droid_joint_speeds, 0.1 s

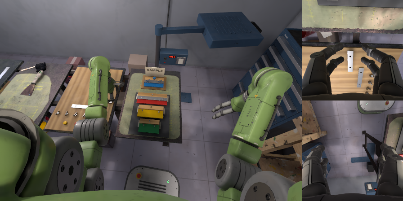R joints 18 -31 96 52 111 158 3, 433 -311 204, 0 0 -100, 0 100 0, 126, tips 18 -74 147, 18 74 147, -18 74 147, -18 -74 147. L joints 16 -10 75 36 44 -125 32, 511 317 98, 0 -1 -100, -100 -8 0, 43, tips 18 29 147, 18 -29 147, -18 -30 146, -18 30 147. Torso joints 750. Base. Camera 101 12 782, 52 9 -85, 17 -99 0

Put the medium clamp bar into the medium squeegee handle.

[0.00, -0.01, 0.07, -0.05, -0.04, 0.04, -0.04, 0.00, 0.000, 0.000, 0.000, 0.000, 0.000, 0.000, 0.000, 0.000, 0.000, 0.000, 0.000, 0.000, 0.55, 0.10, -0.12, 0.04, 0.02, -0.03, -0.53, 0.66, 0.000, 0.000, 0.000, 0.000, 0.000, 0.000, 0.000, 0.000, 0.000, 0.000, 0.000, 0.000, -0.015, 0.000, 0.000, 0.00]
